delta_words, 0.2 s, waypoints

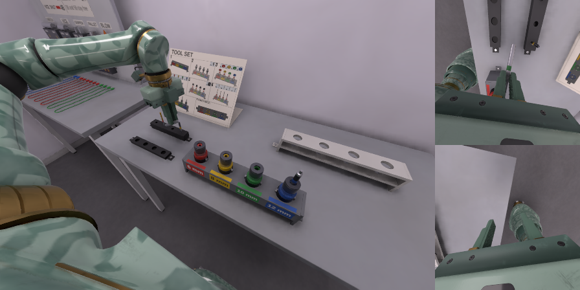R 460 259 -78, 0 100 0, -9 0 -100, 55. L -151 290 402, 6 100 -4, 62 -1 79, 9. Base. Head 28 46. Camera 1312, 0 72 70, 100 0 0

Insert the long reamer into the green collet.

R right 0 L right 43 up 27 near 29 tipnear 6 tipright 7 close 9 B500500500 E499500
